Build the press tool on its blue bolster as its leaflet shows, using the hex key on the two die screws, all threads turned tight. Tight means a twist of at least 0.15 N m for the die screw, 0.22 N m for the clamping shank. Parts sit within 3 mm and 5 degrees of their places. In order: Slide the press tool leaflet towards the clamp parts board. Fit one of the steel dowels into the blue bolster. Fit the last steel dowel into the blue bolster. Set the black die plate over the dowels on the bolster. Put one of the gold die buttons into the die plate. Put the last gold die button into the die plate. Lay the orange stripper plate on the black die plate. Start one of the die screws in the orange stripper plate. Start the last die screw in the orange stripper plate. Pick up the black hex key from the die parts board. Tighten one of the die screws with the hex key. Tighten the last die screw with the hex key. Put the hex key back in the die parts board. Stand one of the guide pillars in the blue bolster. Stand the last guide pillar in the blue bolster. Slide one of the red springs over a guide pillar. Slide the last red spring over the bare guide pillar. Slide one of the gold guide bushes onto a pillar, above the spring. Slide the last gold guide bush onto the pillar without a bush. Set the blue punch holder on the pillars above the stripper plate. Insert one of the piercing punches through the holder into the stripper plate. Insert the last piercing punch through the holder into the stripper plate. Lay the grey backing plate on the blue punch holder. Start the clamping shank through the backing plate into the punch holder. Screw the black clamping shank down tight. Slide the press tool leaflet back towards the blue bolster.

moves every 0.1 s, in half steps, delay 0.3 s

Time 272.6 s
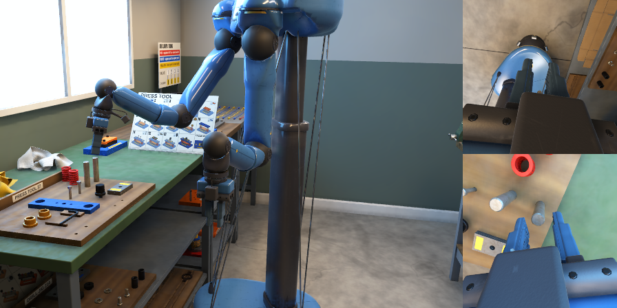C514 R376602638480598493470500595034e449575684 L489630542499600499404499528021e521593612

hold
R499500497
hold
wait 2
R501506498
R499514497
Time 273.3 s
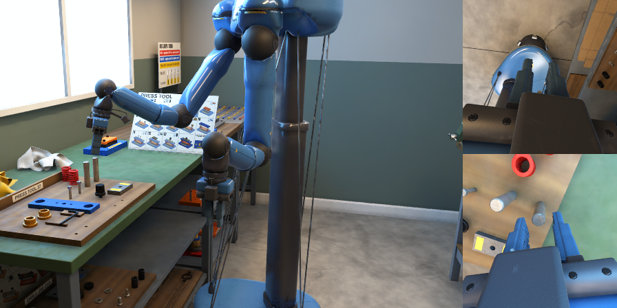C514 R376602638480598493470500595034e449575684 L489630543500600500404500528021e521593612

R499526497
R501536498
R502532501
R502520501
R500510500
hold
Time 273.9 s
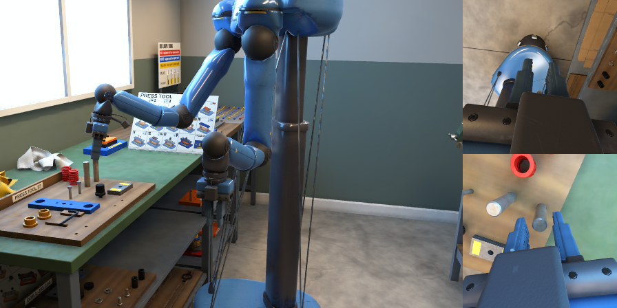C514 R376608637480598493470500595034e450576684 L489630542500600500404500528021e521593612

hold
R500498500500500500466
hold
hold
hold
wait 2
